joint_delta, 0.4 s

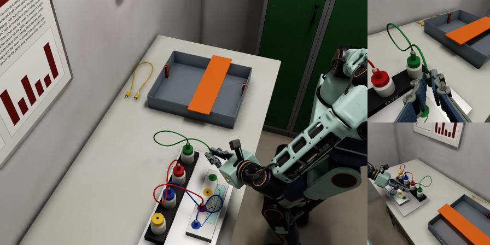R joints -96 53 -33 97 -31 61 113, 374 340 132, 65 -54 -54, -49 -84 25, 11. Torso joints 380. Base. Camera 218 1067 1105, 22 -63 -74, -94 -33 0

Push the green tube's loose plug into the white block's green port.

R441621472430532541690489 B500500500
